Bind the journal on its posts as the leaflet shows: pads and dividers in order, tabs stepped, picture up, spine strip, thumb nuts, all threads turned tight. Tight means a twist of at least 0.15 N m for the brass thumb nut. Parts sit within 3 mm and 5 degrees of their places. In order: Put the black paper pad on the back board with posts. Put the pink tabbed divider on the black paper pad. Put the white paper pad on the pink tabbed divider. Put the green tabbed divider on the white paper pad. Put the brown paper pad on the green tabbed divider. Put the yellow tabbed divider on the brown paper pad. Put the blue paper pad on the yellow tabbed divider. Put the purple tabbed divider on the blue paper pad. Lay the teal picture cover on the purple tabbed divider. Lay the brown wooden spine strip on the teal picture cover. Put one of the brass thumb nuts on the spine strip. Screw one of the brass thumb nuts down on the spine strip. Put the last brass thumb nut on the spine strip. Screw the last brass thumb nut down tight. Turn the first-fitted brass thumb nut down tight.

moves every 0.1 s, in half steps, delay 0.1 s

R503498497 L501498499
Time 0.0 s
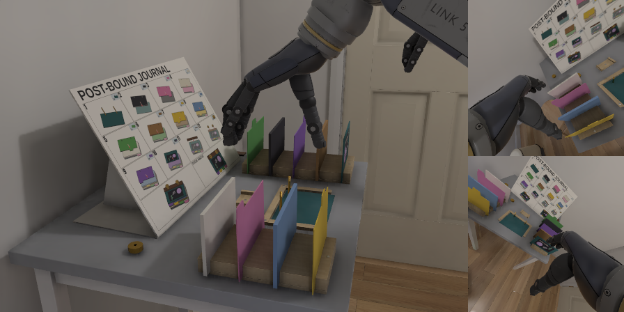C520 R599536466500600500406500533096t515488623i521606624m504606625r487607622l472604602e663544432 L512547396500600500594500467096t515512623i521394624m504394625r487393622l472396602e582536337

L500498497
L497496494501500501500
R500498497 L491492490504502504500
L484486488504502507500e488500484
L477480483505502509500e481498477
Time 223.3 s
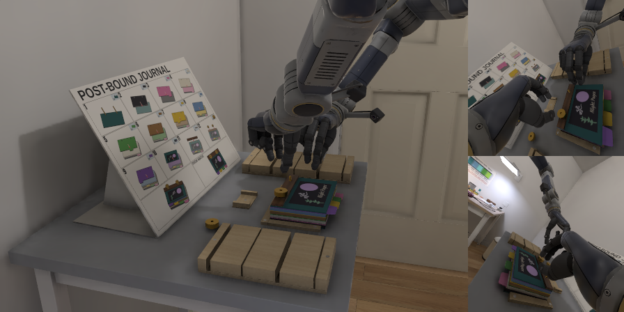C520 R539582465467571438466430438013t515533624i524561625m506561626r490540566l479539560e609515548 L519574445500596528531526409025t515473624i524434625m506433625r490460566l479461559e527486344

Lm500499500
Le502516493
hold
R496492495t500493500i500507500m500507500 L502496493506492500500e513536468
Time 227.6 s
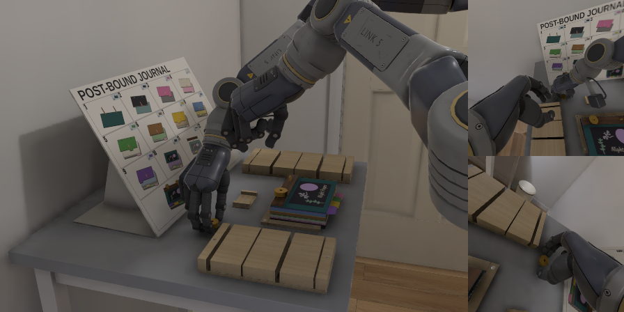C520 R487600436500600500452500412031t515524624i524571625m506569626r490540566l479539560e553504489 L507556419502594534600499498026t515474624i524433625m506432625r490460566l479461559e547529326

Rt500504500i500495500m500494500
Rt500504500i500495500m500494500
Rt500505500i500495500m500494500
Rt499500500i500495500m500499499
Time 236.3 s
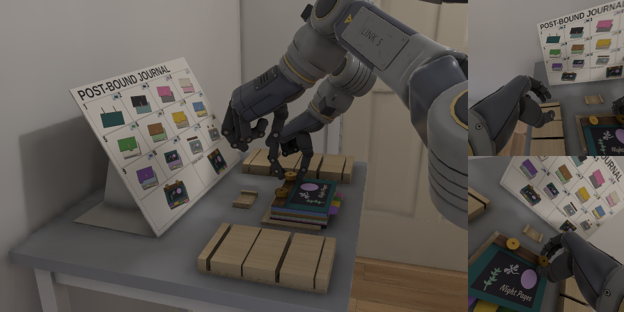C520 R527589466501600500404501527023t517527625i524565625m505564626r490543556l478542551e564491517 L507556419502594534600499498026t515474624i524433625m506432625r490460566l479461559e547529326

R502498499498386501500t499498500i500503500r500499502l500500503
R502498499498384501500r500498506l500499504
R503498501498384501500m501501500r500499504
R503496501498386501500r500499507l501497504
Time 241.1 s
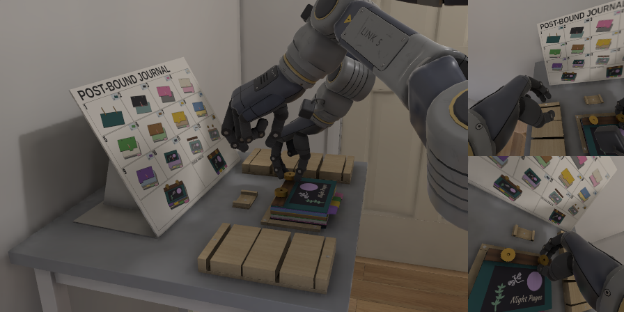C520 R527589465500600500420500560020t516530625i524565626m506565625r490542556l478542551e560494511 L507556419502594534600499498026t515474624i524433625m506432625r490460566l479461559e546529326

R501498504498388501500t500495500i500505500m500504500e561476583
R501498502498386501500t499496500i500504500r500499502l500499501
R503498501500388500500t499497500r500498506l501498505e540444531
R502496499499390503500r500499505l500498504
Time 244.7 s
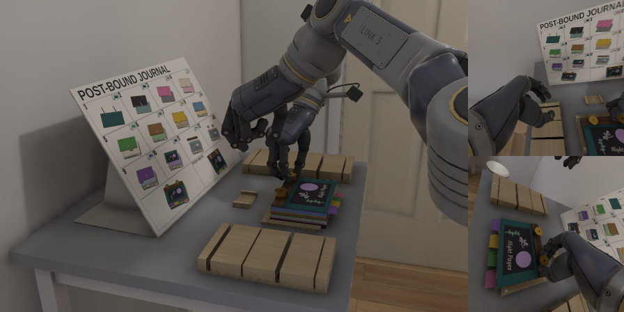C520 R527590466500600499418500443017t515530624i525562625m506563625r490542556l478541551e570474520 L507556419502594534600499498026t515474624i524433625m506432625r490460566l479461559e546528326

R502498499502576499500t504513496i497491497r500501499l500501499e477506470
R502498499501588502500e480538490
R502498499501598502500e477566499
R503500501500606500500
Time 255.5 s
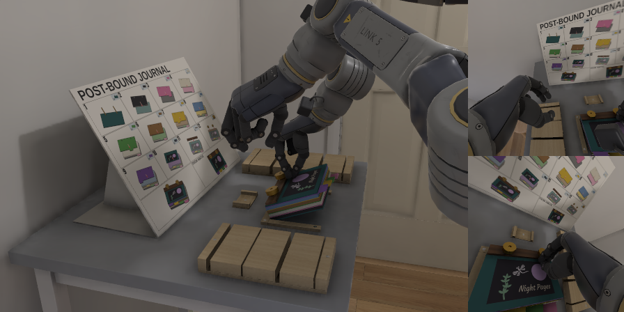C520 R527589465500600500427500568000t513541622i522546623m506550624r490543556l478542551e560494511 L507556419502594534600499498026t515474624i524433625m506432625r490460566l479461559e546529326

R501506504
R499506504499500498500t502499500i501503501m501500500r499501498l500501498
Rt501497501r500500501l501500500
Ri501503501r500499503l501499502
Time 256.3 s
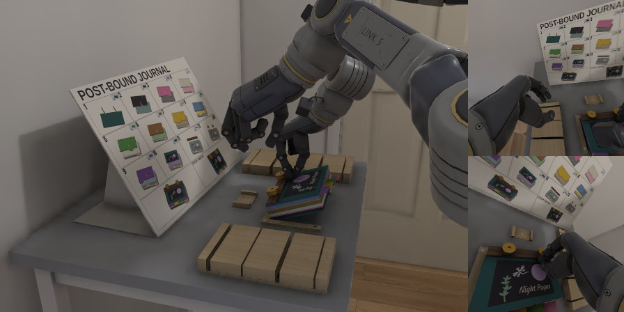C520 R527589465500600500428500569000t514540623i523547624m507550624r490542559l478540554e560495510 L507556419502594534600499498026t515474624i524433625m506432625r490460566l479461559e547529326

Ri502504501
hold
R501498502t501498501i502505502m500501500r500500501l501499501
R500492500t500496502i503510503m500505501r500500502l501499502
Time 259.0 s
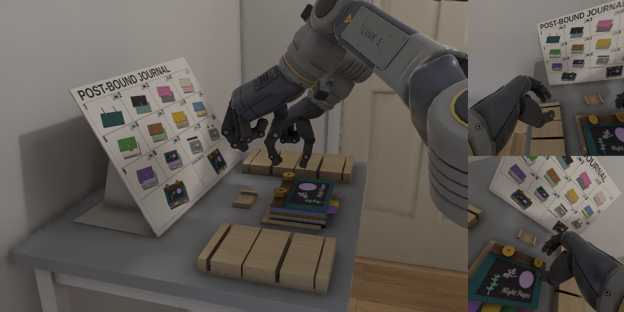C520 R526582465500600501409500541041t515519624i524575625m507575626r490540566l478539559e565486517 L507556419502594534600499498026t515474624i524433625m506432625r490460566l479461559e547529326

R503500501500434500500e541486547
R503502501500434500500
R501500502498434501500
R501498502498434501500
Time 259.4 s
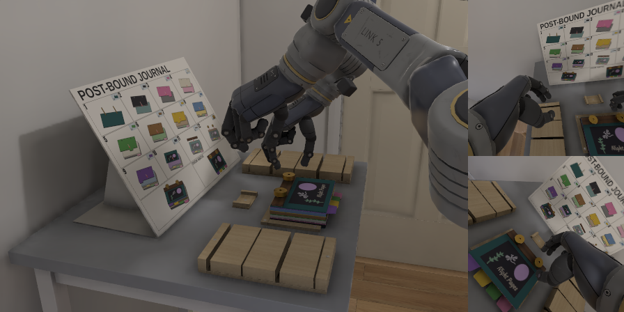C520 R526583466500600501400501491042t515518624i524575625m507575626r490540566l478539559e573482526 L507556419502594534600499498026t515474624i524433625m506432625r490460566l479461559e547529326

R500500500498434501500
R502500499498434501500
R502500499498434501500
R499498498498434501500e477466455
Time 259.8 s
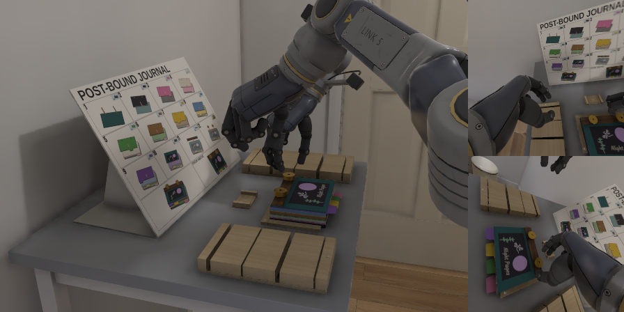C520 R526583466500600500418500443042t515518624i524575625m507575626r490540566l478539559e575473525 L507556419502594534600499498026t515474624i524433625m506432625r490460566l479461559e546529326

R499498498500434500500e479488469
R504500499499434498500e485508486
R504502501499434498500e487528500
R503502501499434498500e489540510
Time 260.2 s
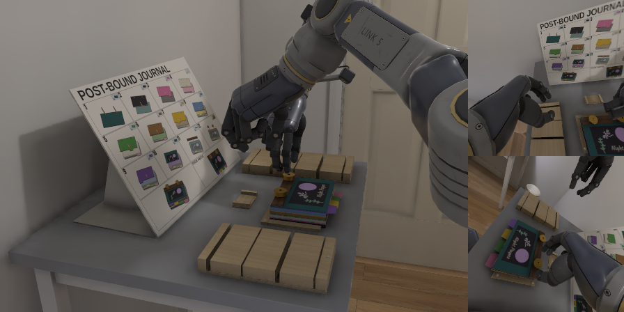C520 R526583465500600500456500410042t515518624i524575625m507575626r490540566l478539559e571470519 L507556419502594534600499498026t515474624i524433625m506432625r490460566l479461559e547529326

R503502501500434500500e487550513
R503500501500434500500e487558511
R502500499500434500500e485562505
R502500499500434500500e482562496
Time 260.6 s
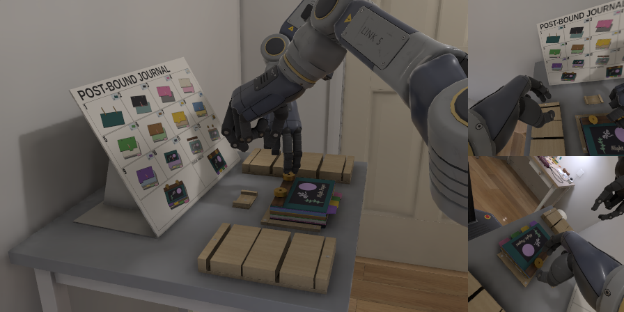C520 R526583466500600500506500400042t515518624i524575625m507575626r490540566l478539559e569480521 L507556419502594534600499498026t515474624i524433625m506432625r490460566l479461559e547529326

R503500501500434500500e476562485
R503502501502434499500
R502502499502434499500
R502500499500436500500
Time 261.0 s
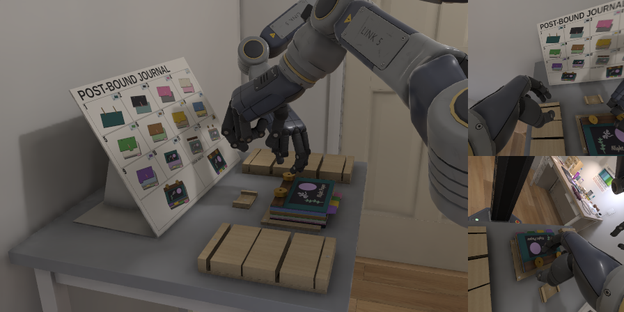C520 R526584466499600500554500416042t515518624i524575625m507575626r490540566l478539559e564491518 L507556419502594534600499498026t515474624i524433625m506432625r490460566l479461559e547529326

R502500499500448500500e475530462
R502500499502460499500
R503500501502470499500
R503500501500480500500
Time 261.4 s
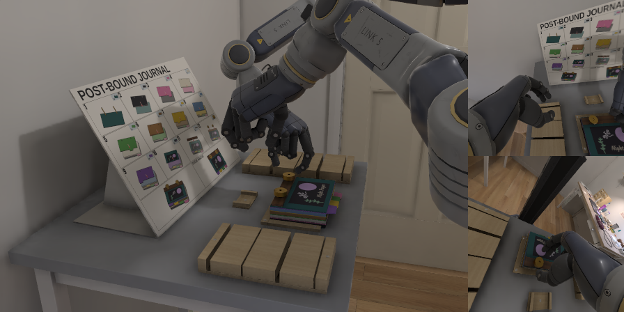C520 R525584466500600500583500444042t515518624i524575625m507575626r490540566l478539559e559496510 L507556419502594534600499498026t515474624i524433625m506432625r490460566l479461559e547529326

R503500501500490500500
hold
hold
R504504499
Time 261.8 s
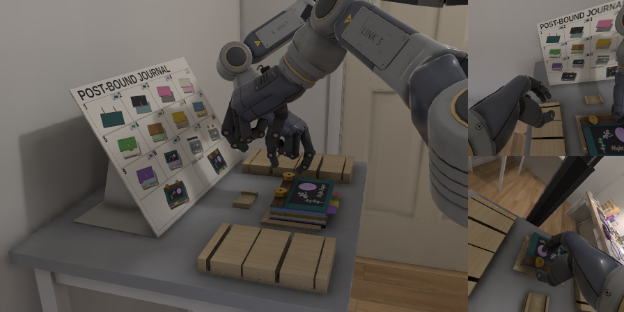C520 R525584466500600500588500453042t515518624i524575625m507575626r490540566l478539559e558496507 L507556419502594534600499498026t515474624i524433625m506432625r490460566l479461559e547529326

R504508499
R504514499
R504518501
R504516501
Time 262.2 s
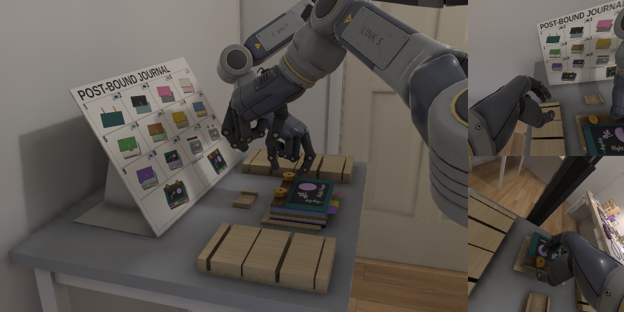C520 R526586466500600500588500453042t515518624i524575625m507575626r490540566l478539559e558498507 L507556419502594534600499498026t515474624i524433625m506432625r490460566l479461559e547529326

R502512499
R502508499
R503506501
hold
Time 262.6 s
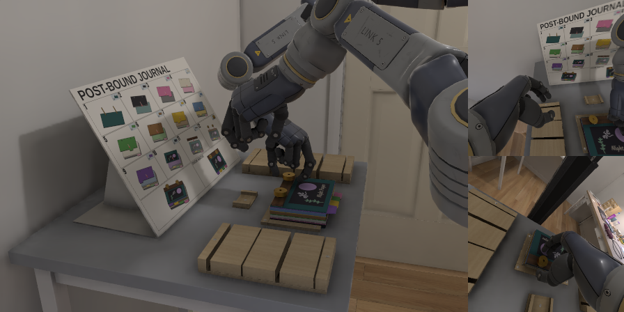C520 R526589465500600500588500453042t515518624i524575625m507575626r490540566l478539559e557500506 L507556419502594534600499498026t515474624i524433625m506432625r490460566l479461559e547529326

hold
Rt500504500i500495500m500495500
Rt500505500
Rt500505500i500495500m500494500
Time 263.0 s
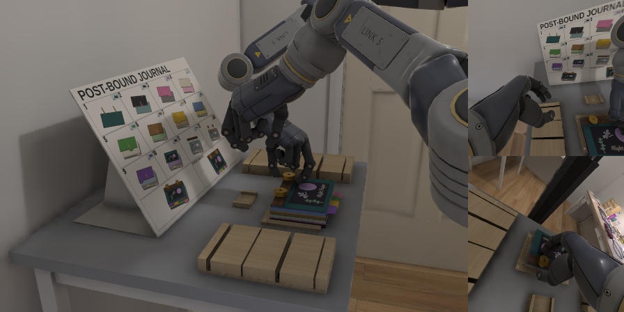C520 R526590466500600500588500453037t515520624i524572626m507572626r490540566l478539559e557500506 L507556419502594534600499498026t515474624i524433625m506432625r490460566l479461559e547529326

Rt500504500i500495500m500494500
Rt500504500i500495500m500494500
Rt500504500i500494500m500494500
Rt500504500i500494500m500494500
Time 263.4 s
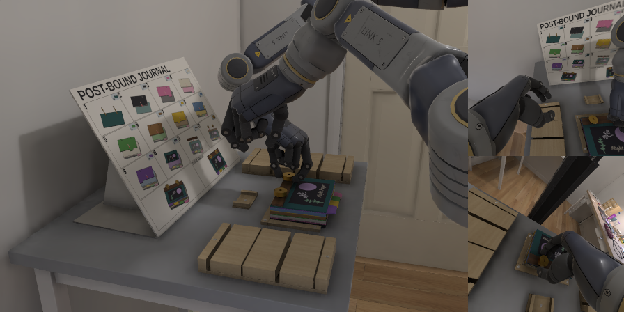C520 R526590466500600500588500453025t515526624i524566626m507565626r490540566l478539559e557500506 L507556419502594534600499498026t515474624i524433625m506432625r490460566l479461559e547529326

Rt500504500i500494500m500499499
R503500501t499500500i500499500m500498499
Rt500505499i499498499m499496499
Rt500508498i499496498m499494498r500500497l501501498
Rt501508498l501501497
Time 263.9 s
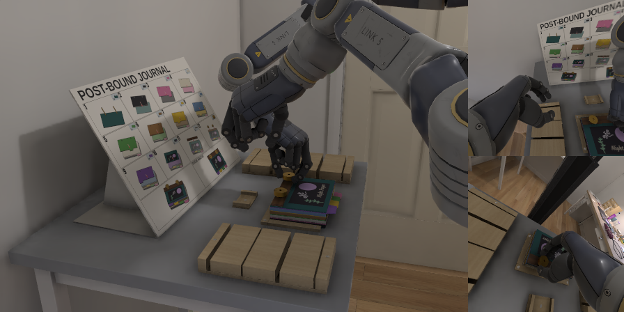C520 R526590466500600500588500453020t515528624i524563626m506562626r490540566l478539559e557500506 L507556419502594534600499498026t515474624i524433625m506432625r490460566l479461559e547529326

Rt501508498i499495499m500494498r500500497
Rr500500497l500500498
R504498499t500508498r500500497l500500498
Rm500495498r500500497l500501498
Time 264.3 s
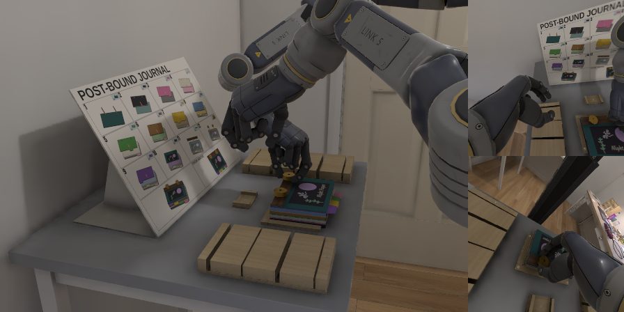C520 R526590466500600500588500453019t516528624i524562626m506562626r490540561l479539555e557500506 L507556419502594534600499498026t515474624i524433625m506432625r490460566l479461559e547529326

R504500499
Rr500501497l500501498
hold
Rt500507499i500497499m500497499r500500499
R502498499500498500500t500502500i500499500m500499500r500500501l500500501
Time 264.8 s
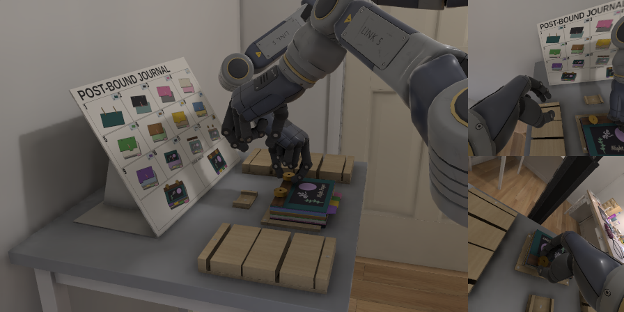C520 R526590465500600500588500453019t515528624i524562626m506561625r490541558l478541553e557500506 L507556419502594534600499498026t515474624i524433625m506432625r490460566l479461559e547529326

R502498499500490500500r500499508l500498507
R501500502500468500500t500508499i499496499m500497499r500500507l501498506
R499500503500446500500t500512497i499493498m500494497r499501501l501500501
R501500502500436500500t500513497r500500497
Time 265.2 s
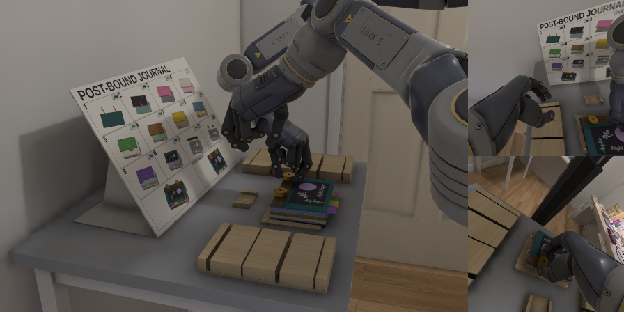C520 R526590465500600500593500463020t516527625i524562626m506562626r491540564l479539558e556500503 L507556419502594534600499498026t515474624i524433625m506432625r490460566l479461559e547529326

R501500502500440500500t500513496i499492497m500493497r500500497
R501498502500466500500t500514496i498491497r500500497l500500498
R501498502500500500500t500514496m499492497l500500498
R501500502501548502500r500500497l500501498
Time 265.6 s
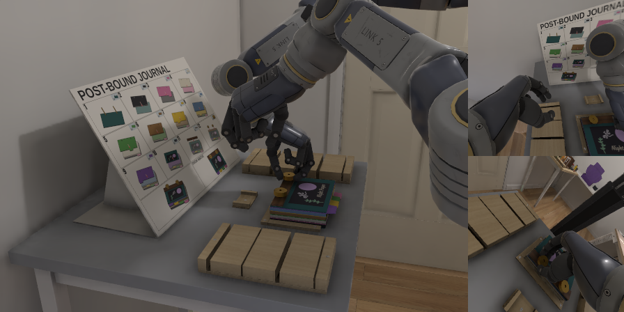C520 R526590465501600500600499501018t516529624i524562626m506562625r490540561l479540555e554500495 L507556419502594534600499498026t515474624i524433625m506432625r490460566l479461559e547529326

R501500502501588502500t500512497i499492498m500493497r500501497l500501498
R503500501500608500500t501513497m500492497l500501498
R503500501498614501500t502514496i499491497l500501498
R503500501499616503500r499501499e553480596
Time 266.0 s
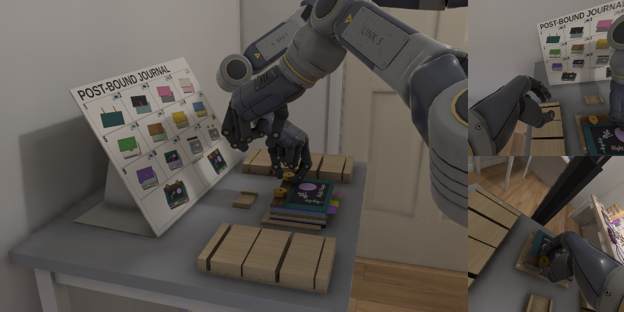C520 R526590466500600501586500448018t514529624i524561626m506562626r490541557l478541552e558501508 L507556419502594534600499498026t515474624i524433625m506432625r490460566l479461559e547529326

R503500501500616500500t503514496
R503500501500616500500
R503500501498616501500
R503500501498614501500
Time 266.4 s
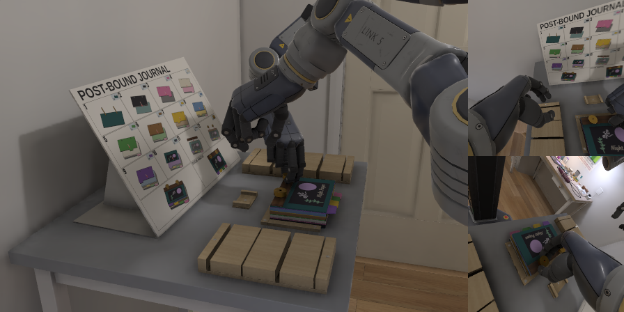C520 R526590465500600501515501401017t514529624i525561625m506561625r490542556l478542551e570495526 L507556419502594534600499498026t515474624i524433625m506432625r490460566l479461559e547529326

R503500501500608500500
R504500501500584500500t504515496i498493498r500501499
R504500501501556502500
R504500501501544502500
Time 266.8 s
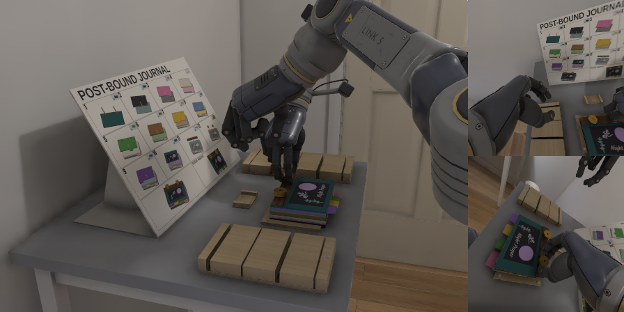C520 R526590466501600500443500418017t514529624i524561625m506561625r490542556l478542551e574482527 L507556419502594534600499498026t515474624i524433625m506432625r490460566l479461559e547529326

R504500499500540500500
R504498499498538501500t504513497i498493498m500493497e482482466
R502498499498544501500t504514496i498492498e489492478
R502498499500568500500t504515496m500492497e484500476
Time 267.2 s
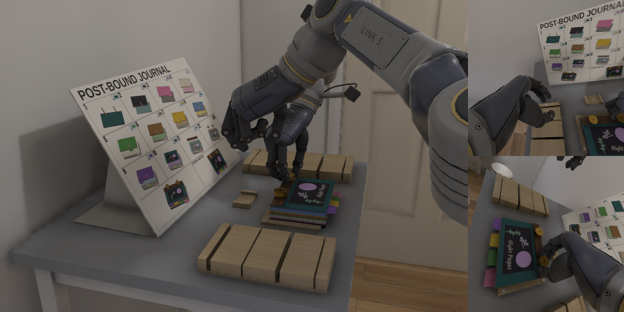C520 R526590465500600499420499440018t515529624i524561626m506561625r490543556l478542551e570475520 L507556419502594534600499498026t515474624i524433625m506432625r490460566l479461559e547529326

R502498499502588499500e479524482
R502500499502600499500i499492497m500493497e475548487
R504500499502606499500
R504500499502608499500e468580479
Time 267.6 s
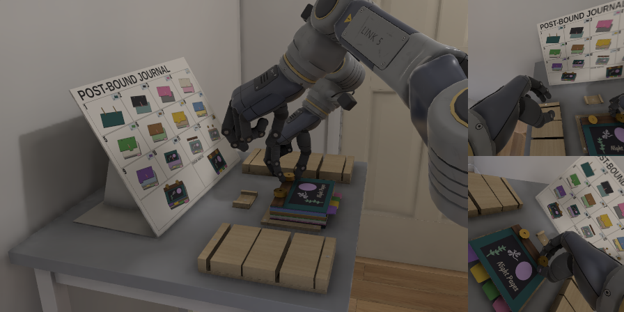C520 R525590466500600499400500498018t516528625i524561626m506560625r490543556l478542551e566480516 L507556419502594534600499498026t515474624i524433625m506432625r490460566l479461559e547529326

R502500499500608500500e475602483
R504500499500580500500
R504500499500536500500
hold
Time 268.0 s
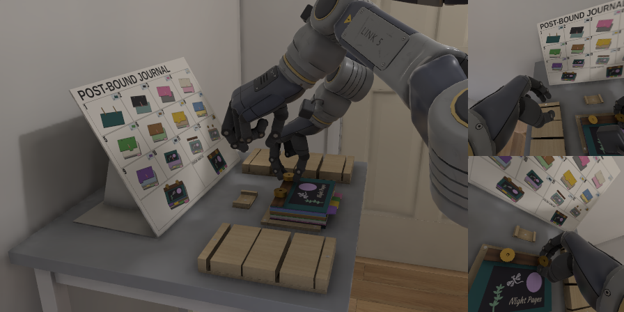C520 R526590466500600500425500566017t516528624i524561626m506561625r490543556l478542551e560496512 L507556419502594534600499498026t515474624i524433625m506432625r490460566l479461559e547529326

Rt502513496
R502500499500500500500t502514496
R502500499500498500500t501507499i499496499m500497499
R502498499500494500500t500499500i500501500m500501500
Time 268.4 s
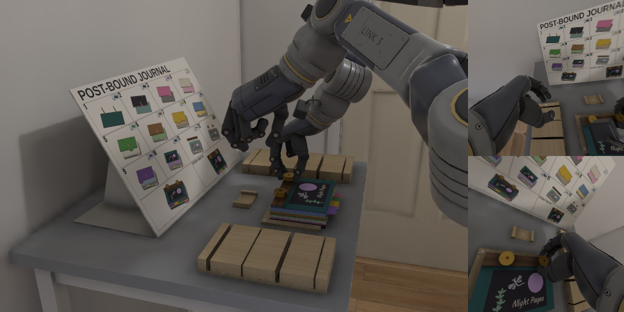C520 R526590466500600500427500569018t516529624i524561626m506561625r490543556l478542551e560497511 L507556419502594534600499498026t515474624i524433625m506432625r490460566l479461559e547529326

R502498499500464500500t500498500i500502500m500502500
R502500499500422500500t500497500i500502500m500502500e527462544
R502500499498396501500t500497500i500503500m500503500
R504498501498388501500t500496500i500506500m500507500r500499502l500499502
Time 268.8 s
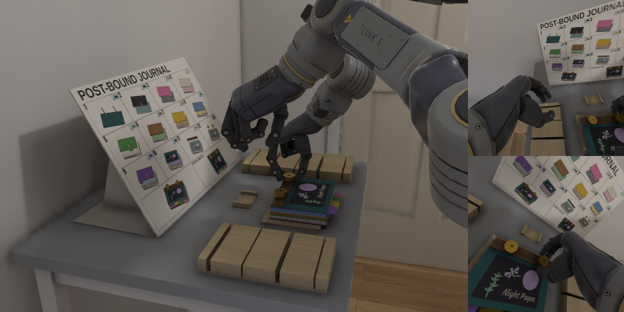C520 R526590465501600500406500534023t516526625i525564626m506564626r490543556l478542551e563493516 L507556419502594534600499498026t515474624i524433625m506432625r490460566l479461559e547529326

R505498503500386500500t499499500r500499504l501498503e547448546
R503498501500386500500i499503500r500497505l500499503e529442518
R500498500498388501500m500501500r500499506l501499505
R502498499496388501500
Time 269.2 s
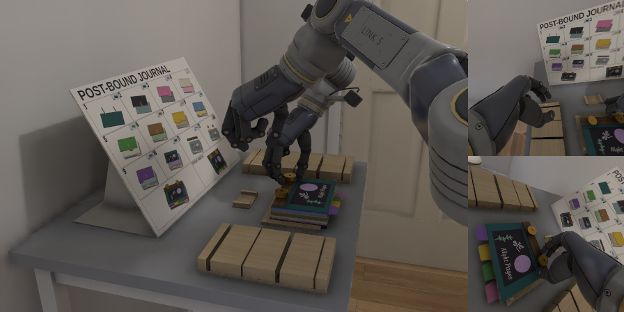C520 R526590465500600501413501451032t515524625i524571626m506570626r490540561l478540554e572482525 L507556420502594534600499498026t515474624i524433625m506432625r490460566l479461559e547529326

R502498499498386501500i500498499r500501503l501499504e483490474
R505498496498386501500i501497499r500500502l500500502e485528492
R504500501499388498500i500499500r500500502e485564505
R503500503499388498500l500500501e483590506
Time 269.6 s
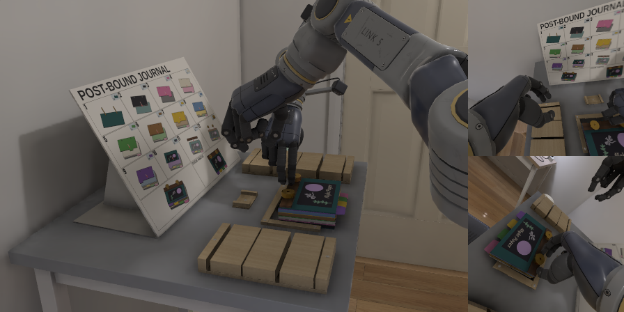C520 R526590465499600500482500402030t515524625i524569625m506570626r490540565l479539559e569479521 L507556419502594534600499498026t515474624i524433625m506432625r490460566l479461559e547529326

R501500504500388500500e474592485
R501500504502390499500t500501500m500499500
R503500503502388499500t500506500m500494500e452554425 Le498500501
R503500501502388499500
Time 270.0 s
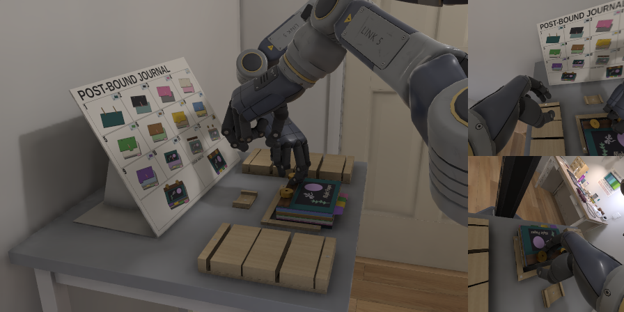C520 R526590465499600500563500422031t515525625i523573626m506569626r490541566l479539560e563495517 L507556419502594534600499498026t515474624i524433625m506432625r490460566l479461559e547529326

R501500504502388499500t500505500i500496499m500494500
R500500506502388499500t500505499i500497499m500494499
R502500506502418499500t500504500m500498499
Rt500504500
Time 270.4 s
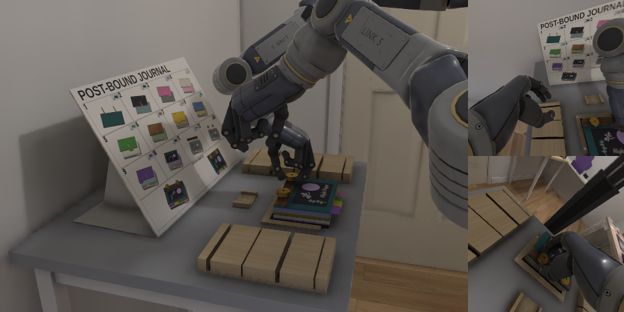C520 R526590465500600499600500493021t515532624i523571625m506564626r490541566l479539560e555501499 L507556419502594534600499498026t515474624i524433625m506432625r490460566l479461559e547529326

R502500506503524501500t500501500i500499500m500497499
R504500505502576499500t501505498i500496499m500493498r500500498l500500498
R504500505500604500500t502510496i500494499m500491497r500500497l501500497
R503500503501614502500t502513496i500495499m500491497r500500497
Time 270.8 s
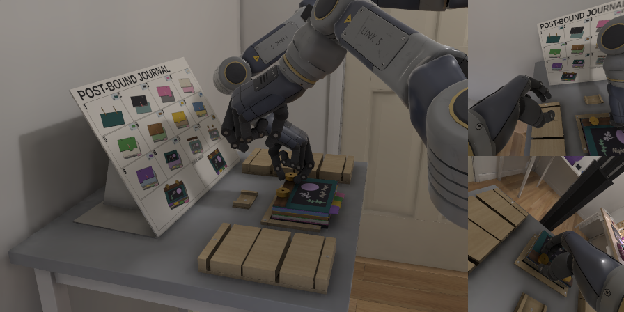C520 R526590465500600500594500465019t514532624i523568625m506564626r490541565l478539559e555501501 L507556419502594534600499498026t515474624i524433625m506432625r490460566l479461559e546529326

R503498501501616502500t503513496r500500497l501501497e551484597
R500498500499618503500t503513496r500500497
R499500498498620501500r500500497l500500498e560468579
R497500497499620503500r500500497l500500498
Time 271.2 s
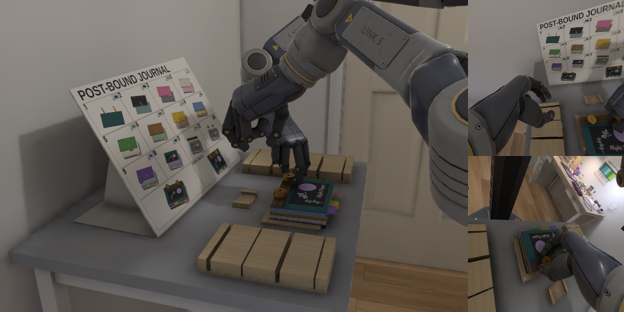C520 R527590466501600501536500407020t514532624i523564624m508569627r490541561l479540555e566498521 L507556420502594534600499498026t515474624i524433625m506432625r490460566l479461559e547529326

R489500497499618504500
R485502501499616504500i500499500m497487496r500501497l500501498
R487504506501602502500i500501501m498489496l500501498
R485504513501574502500
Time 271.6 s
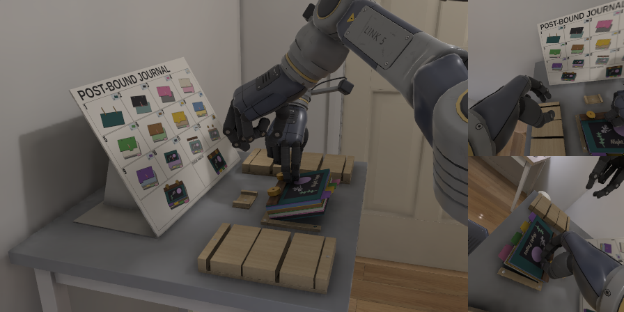C520 R528589464501600499455500411001t516544620i522557621m508564626r490541558l478541553e575487530 L507555419501594534600499498026t515474624i524433625m506432625r490460566l479461559e546529326

R486506515501556504500t500502500m498491497r500501499l500501499
R494506513503550501500i500504502l500501499
R496506514503546501500t500502500i501504502m499495499r500501499e479474463
R496506514503528501500t501501500i501504502r499501499e491492486
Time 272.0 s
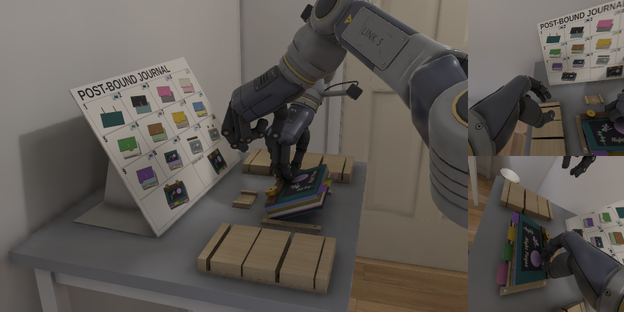C520 R527589463500600499424500435000t515545621i522558622m507558624r490542556l478542551e571476521 L507556419502594534600499498026t515474624i524433625m506432625r490460566l479461559e546529326

R497508516503512501500t501501500r499501500e494502494
Rt501502500i500502501m499495499e497502499
Rt501503499m499494498
Ri500501501
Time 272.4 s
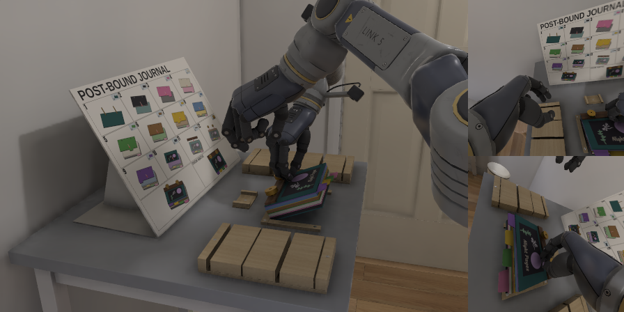C520 R527589464500600499420499440000t515546621i522558623m507557624r490543556l478542551e570475519 L507556419502594534600499498026t515474624i524433625m506432625r490460566l479461559e546529326

R501500502500500500500t501503499
hold
Rm499494498
hold
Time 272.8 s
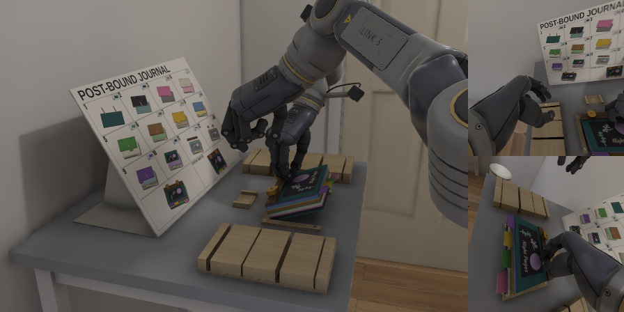C520 R527589463500600499421499438000t516547621i522558624m507555624r489543556l478542551e570475519 L507556419502594534600499498026t515474624i524433625m506432625r490460566l479461559e546529326

Rt501503499i500499500
Rr500500499 L503500501
Rt500501500i501500500m499496499r500501499l500500499
R501498508t500498501i501502501m499497500r500501499
R501492508t500495502m499500500r500499502l500499501
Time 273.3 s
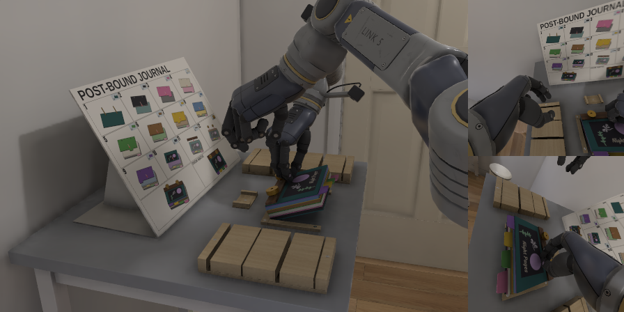C520 R527589463500600499421499439000t516546621i523558624m507555624r490543556l478542551e569475519 L507556419502594534600499498026t515474624i524433625m506432625r490460566l479461559e547529326

R501486508t499491502m500504500r500499505l501498505
R499478509t499489502i500501501m500505500r500497508l501498507
R498472507m500504500r500499505
R501470504
